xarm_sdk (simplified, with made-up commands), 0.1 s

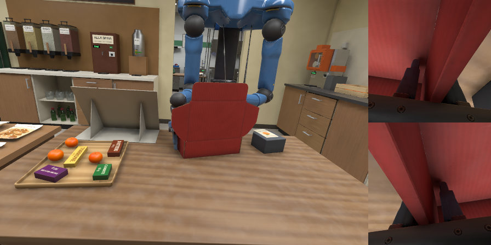R 446 -224 25, 31 13 -94, -38 92 0, 34. L 340 36 25, 31 13 -94, -38 92 0, 34. Base. Camera 1261 -148 424, -95 -7 -32, -10 99 6
right.set_servo_cartesian([445.6, -224.2, 25.4, 180.0, 19.5, -157.5])
right.set_gripper_position(306)
left.set_servo_cartesian([340.4, 36.2, 25.0, 180.0, 19.7, -157.6])
left.set_gripper_position(306)
base.move(0.0, 0.0, 0.0)

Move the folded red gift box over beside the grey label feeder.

right.set_servo_cartesian([444.7, -223.8, 23.2, 179.9, 19.8, -157.6])
right.set_gripper_position(312)
left.set_servo_cartesian([340.0, 36.7, 22.3, 179.7, 20.3, -157.8])
left.set_gripper_position(311)
base.move(-0.1, 0.0, 0.0)
